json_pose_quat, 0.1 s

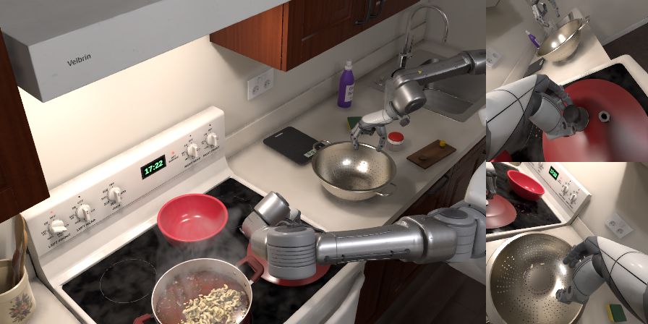R 562 -182 179, 0 1 -100, 91 42 0, 55, tips 13 15 134, 25 86 136, 7 87 135, -11 43 72. L 540 252 69, 0 0 -100, -34 94 0, 34, tips 14 -23 134, 26 -74 136, 6 -73 136, -11 -44 71. Base. Camera -188 1194 1248, 56 -57 -60, -72 -69 -1
{"right": {"position": [0.562, -0.182, 0.179], "rotation": [0.000, -0.538, -0.843, -0.003], "gripper": 0.055, "thumb": [0.013, 0.015, 0.134], "index": [0.025, 0.086, 0.136], "middle": [0.007, 0.087, 0.135], "ring": [-0.011, 0.043, 0.072]}, "left": {"position": [0.540, 0.252, 0.069], "rotation": [0.000, -0.171, 0.985, 0.002], "gripper": 0.034, "thumb": [0.014, -0.023, 0.134], "index": [0.026, -0.074, 0.136], "middle": [0.006, -0.073, 0.136], "ring": [-0.011, -0.044, 0.071]}, "base": [0.000, 0.000, 0.000]}

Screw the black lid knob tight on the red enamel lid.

{"right": {"thumb": [0.012, 0.015, 0.134]}, "left": {"gripper": 0.031, "thumb": [0.014, -0.026, 0.133], "index": [0.026, -0.072, 0.135], "middle": [0.006, -0.072, 0.135], "ring": [-0.011, -0.043, 0.071]}}
